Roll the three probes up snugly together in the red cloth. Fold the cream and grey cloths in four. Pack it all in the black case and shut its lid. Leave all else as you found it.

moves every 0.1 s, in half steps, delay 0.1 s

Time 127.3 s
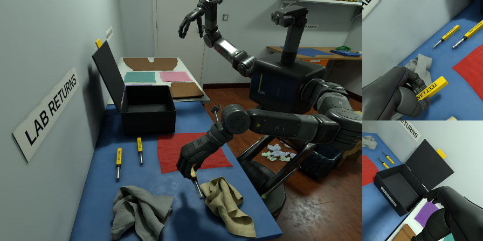C532 R517535529500600500412500453096t515488623i521606624m504606625r487607622l472604602e556545589 L514611359500600500598500518013t516464623i521436625m504436624r487438622l472439609e616566359

hold
hold
Lt499484494
B500501499
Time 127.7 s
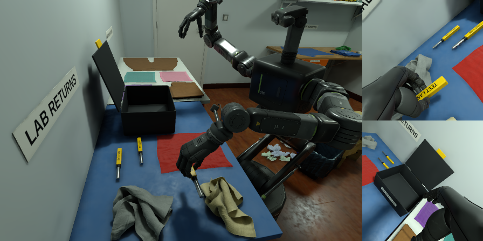C532 R517535528500600500412500453096t515488623i521606624m504606625r487607622l472604602e555545589 L514611359501600500598499519013t516464623i521436625m504436624r487438622l472439609e616566359

B503507493
B509519482
B516532468
B521544457
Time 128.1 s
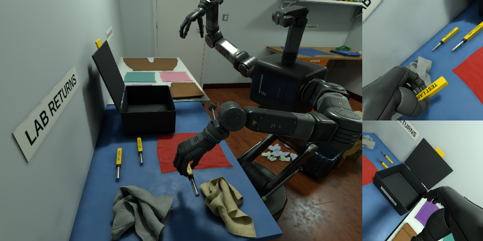C532 R519535529500600499410500456096t515488623i521606624m504606625r487607622l472604602e558545587 L510610360501600499599500516013t515464623i521436625m504436624r487437622l472439609e613566356

B525551450
B528556445
B528555445
B525551449
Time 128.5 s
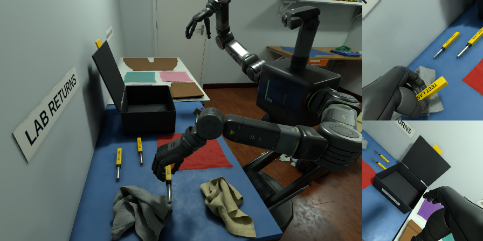C532 R527535520500600500405500469096t515488623i521606624m504606625r487607622l472604602e573545575 L493611355501600500600499501013t515464623i521436625m504436624r487437622l472439609e596567339

B522544455
B516533466
B510520479
hold
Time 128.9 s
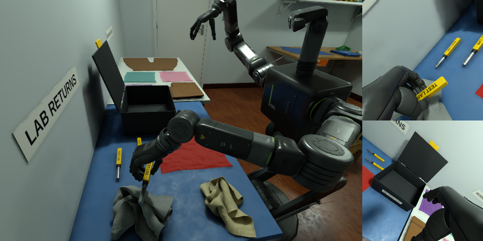C532 R531535515500600500402500481096t515488623i521606624m504606625r487607622l472604602e586545563 L479612354501600500599499489013t515464623i521436625m504436624r487437622l472439609e577566326

hold
hold
hold
hold
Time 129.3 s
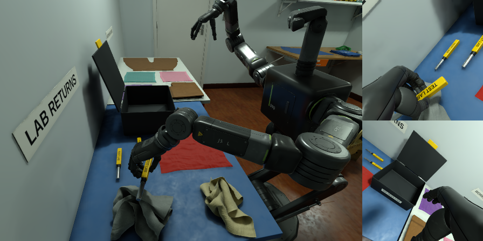C532 R532535517500600499402500481096t515488623i521606624m504606625r487607622l472604602e587545562 L478611356500600499599499489013t515464623i521436625m504436624r487437622l472439609e576566324

hold
hold
hold
hold
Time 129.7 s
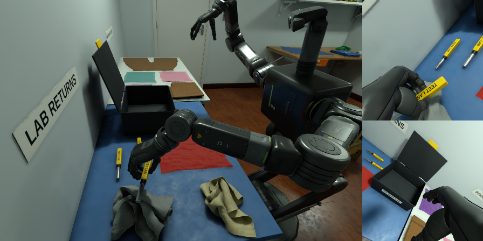C532 R532535516500600500402500481096t515488623i521606624m504606625r487607622l472604602e587545562 L478611355501600500599499489013t515464623i521436625m504436624r487437622l472439609e575566324

B506500500
B517500500
L498502496 B528500499
B530500499
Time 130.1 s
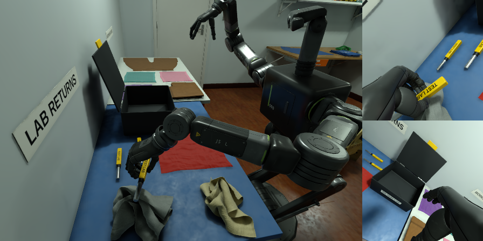C532 R531535516500600500402500481096t515488623i521606624m504606625r487607622l472604602e584545561 L477610355500600499599500489013t515464623i521436625m504436624r487437622l472439609e573566324

B521500499
hold
hold
hold
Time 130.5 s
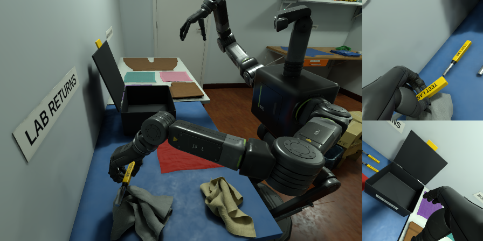C532 R519536514501600500402501481096t515488623i521606624m504606625r487607622l472604602e576545559 L465612353501600500599499488013t515464623i521436625m504436624r487437622l472439609e564566322

hold
hold
hold
R499498497 Lt498484494m501504499
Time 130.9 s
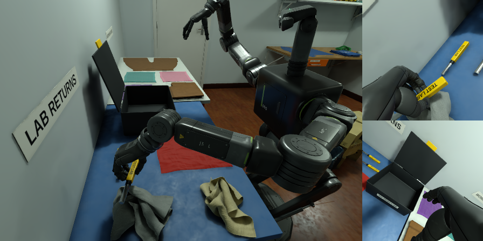C532 R522535514500600500402500481096t515488623i521606624m504606625r487607622l472604602e576545560 L468611354501600500599499488013t515464623i521436625m504436624r487437622l472439609e564567323

hold
hold
hold
hold
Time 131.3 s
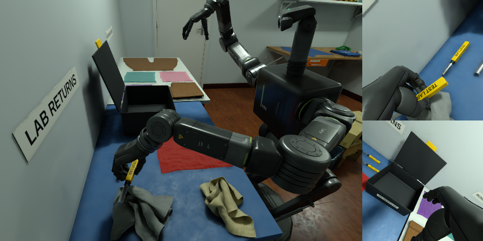C532 R522535514500600500402500481096t515488623i521606624m504606625r487607622l472604602e576545560 L467611354501600500599499488013t515464623i521436625m504436625r487437622l472439609e564566322

L491508523500494500500
L484516546500488500500
L478524564500486500500
L477524563500486500500
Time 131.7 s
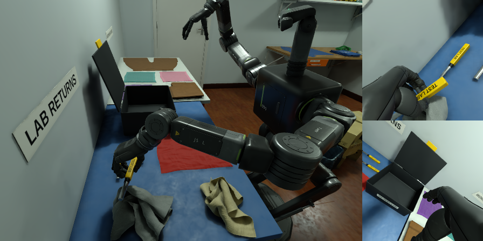C532 R521535514500600500402500481096t515488623i521606624m504606625r487607622l472604602e576545560 L465614359501600500600499493013t515464623i521436625m504436625r487437622l472439609e562567325

L478524561502486501500
L479522562501484503500
L479522559499484502500e468500553
L478522561499486502500
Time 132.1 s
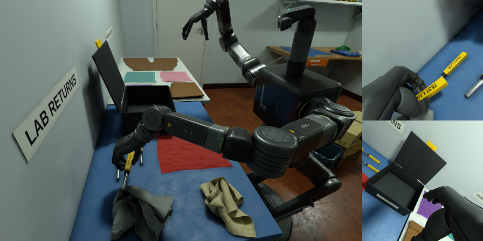C532 R521535514500600500402500481096t515488623i521606624m504606625r487607622l472604602e576545560 L460619371500600500600500503013t515464623i521436625m504436625r487437622l472439609e556569334

L478522561500486500500
L479524562500486500500
L483526555500488500500
L489526547499490502500t500484494
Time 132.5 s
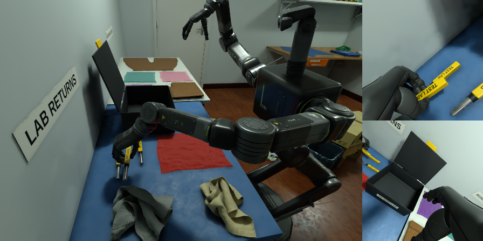C532 R521535514500600500402500481096t515488623i521606624m504606625r487607622l472604602e576545560 L456623382501600500599499512013t515464623i521436625m504436625r487437622l472439609e549570346

L492528542501492503500
L493526543502492501500
L493528543500492500500
L493526540500492500500
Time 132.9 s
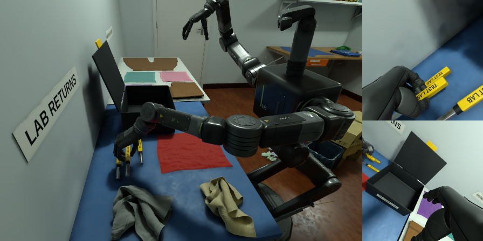C532 R521535514500600500402500481096t515488623i521606624m504606625r487607622l472604602e576545560 L453630392500600500598500518013t515464623i521436625m504436625r487437622l472439609e546573355

L496530526
L499530509
L503522499
L502506497
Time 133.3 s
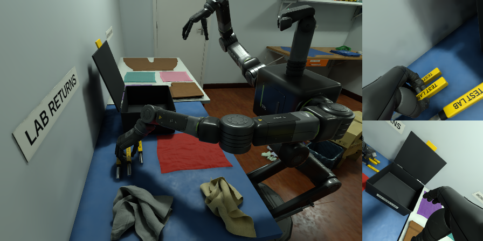C532 R521535514500600500402500481096t515488623i521606624m504606625r487607622l472604602e576545560 L452636397500600500598500521013t515464623i521436625m504436625r487437622l472439609e544577361

hold
hold
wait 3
L502498497e499494502
hold
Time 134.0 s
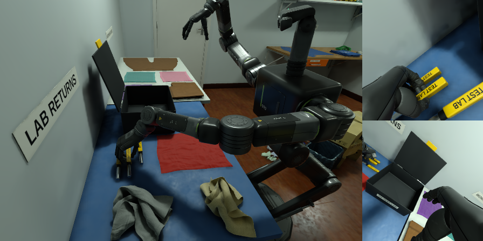C532 R521535514500600500402500481096t515488623i521606624m504606625r487607622l472604602e576545560 L452636397500600500598500521013t515464623i521436625m504436625r487437622l472439609e544577361

hold
hold
L504500498
L504504498t501484494r501502500
L504506498
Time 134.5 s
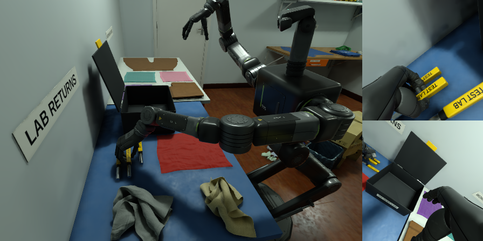C532 R521535514500600500402500481096t515488623i521606624m504606625r487607622l472604602e576545559 L452636397500600500598500521013t515464623i521436625m505436625r487437622l472439609e544577361

L501508498
Lr500503499
L503508499t500487496i500509498m500503499
Lt500496499i500503500m500501500r500501500
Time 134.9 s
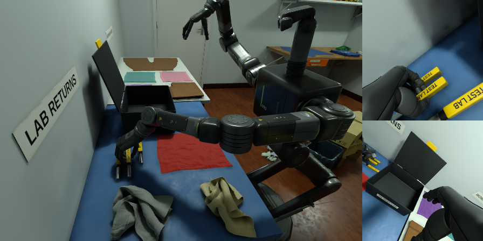C532 R522535514500600500402500481096t515488623i521606624m504606625r487607622l472604602e576545559 L452637397499600500598501521013t515464623i521437625m505437625r488437622l472439609e544577362

L504508498t499500500i500499500m500499500r500499500
Lt500501499i500498499m500498500r500498500l500498500
Lt500501499i500498499m500497500r500497500l500497500
Lt500501500i500497500m500496501r500496500l500497500
